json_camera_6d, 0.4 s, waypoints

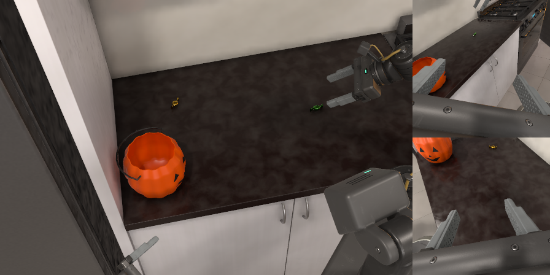R 332 -124 1289, -73 27 63, 13 -85 52, 73. L -66 250 955, 59 -43 68, 67 74 -12, 110. Camera 1160, -7 -64 -77
{"right": {"position": [0.332, -0.124, 1.289], "rotation": [-0.673, -0.460, -0.580, 0.134, -0.846, 0.516], "gripper": 0.073}, "left": {"position": [-0.066, 0.250, 0.955], "rotation": [0.453, -0.527, -0.719, 0.667, 0.735, -0.119], "gripper": 0.110}}

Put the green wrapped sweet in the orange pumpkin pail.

{"right": {"position": [0.359, -0.150, 1.457], "rotation": [-0.861, -0.413, -0.296, 0.166, -0.779, 0.605], "gripper": 0.042}, "left": {"position": [-0.066, 0.251, 0.955], "rotation": [0.453, -0.527, -0.719, 0.667, 0.735, -0.119], "gripper": 0.110}}
